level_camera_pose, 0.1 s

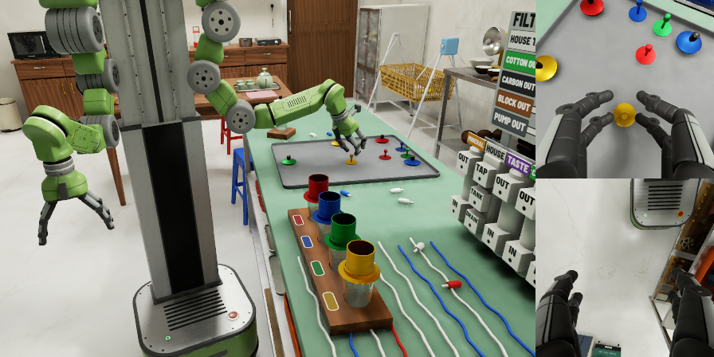R -477 485 798, 0 100 0, 92 0 40, 126, tips 18 -74 147, 18 74 147, -18 74 147, -18 -74 147. L 299 517 1354, 42 87 27, 54 0 -84, 31, tips 19 23 146, 18 -24 146, -18 -23 146, -18 24 147. Base. Camera 579, -2 42 91, 100 4 0
R381621449500600500592500540126t500500500i500500500m500500500r500500500 L575629588542587527554500416031t500500500i500500500m500500500r500500500 B500500500

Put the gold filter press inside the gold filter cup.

L575632589542587527554500416030t500499500i500501500m500501500r500499500
